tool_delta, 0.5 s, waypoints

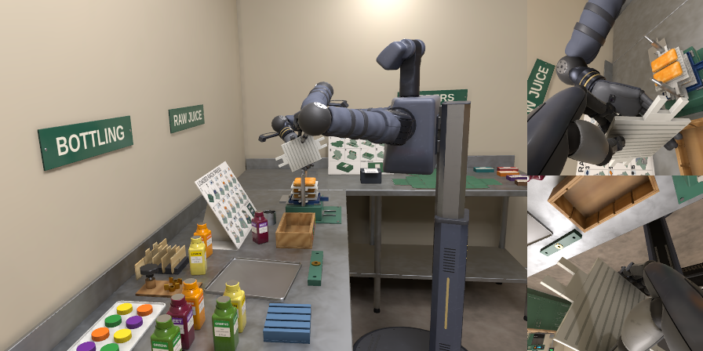R 131 261 1587, 23 0 -97, 35 93 8, 96, tips 15 -24 117, 21 112 121, 4 106 125, -12 109 120, -28 102 103. L 144 207 1596, -30 95 4, 20 10 -98, 0, tips 13 -38 123, 25 -52 125, 5 -54 125, -10 -43 56, -22 -41 51. Base. Camera 1414, -1 21 98, 100 5 0

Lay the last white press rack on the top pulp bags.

R500499500t499512505i500489504m500495501r500498501l499504498 L500500500t504469485i495514493m499517490r500501500l501501501 B500500500
